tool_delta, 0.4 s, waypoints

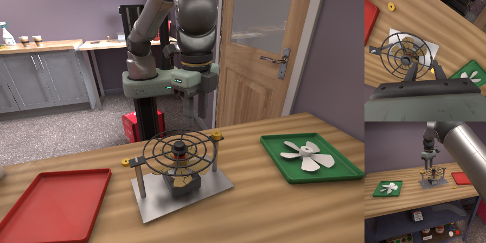R 26 230 417, 0 100 1, 67 0 74, 40. Base. Camera 1258, -2 50 86, 100 3 0

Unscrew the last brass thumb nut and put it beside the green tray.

R457528501500499519500
